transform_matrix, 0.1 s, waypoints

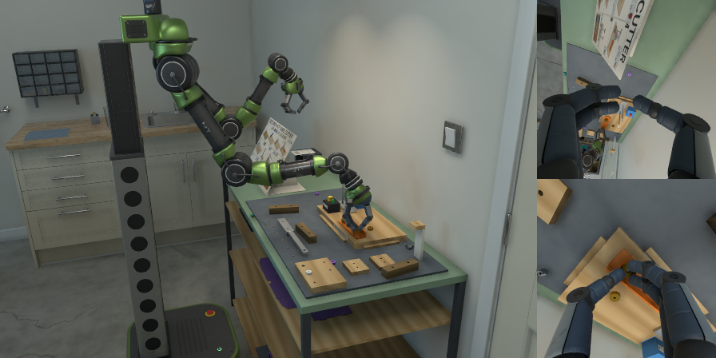R 627 -450 72, 1 -2 -100, -77 64 -2, 4, tips 0 -11 145, 12 10 146, -12 10 146. L 603 133 359, 3 -12 -99, 97 26 0, 15, tips 0 16 130, 12 -15 131, -12 -16 130. Base. Camera -39 -1781 778, 24 91 -34, 96 -27 -3
right matrix: -0.642 -0.767 0.011 0.627 -0.767 0.642 -0.018 -0.450 0.007 -0.020 -1.000 0.072; gripper: 0.004; thumb: 0.000 -0.011 0.145; index: 0.012 0.010 0.146; middle: -0.012 0.010 0.146
left matrix: -0.259 0.965 0.031 0.603 0.958 0.261 -0.116 0.133 -0.120 0.000 -0.993 0.359; gripper: 0.015; thumb: 0.000 0.016 0.130; index: 0.012 -0.015 0.131; middle: -0.012 -0.016 0.130
base: 0.000 0.000 0.000

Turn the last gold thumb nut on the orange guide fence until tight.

right matrix: -0.845 -0.535 0.007 0.626 -0.535 0.845 -0.012 -0.449 0.000 -0.014 -1.000 0.067; middle: -0.012 0.011 0.147
left matrix: -0.256 0.966 0.029 0.604 0.959 0.258 -0.114 0.134 -0.118 -0.002 -0.993 0.358; index: 0.012 -0.016 0.130
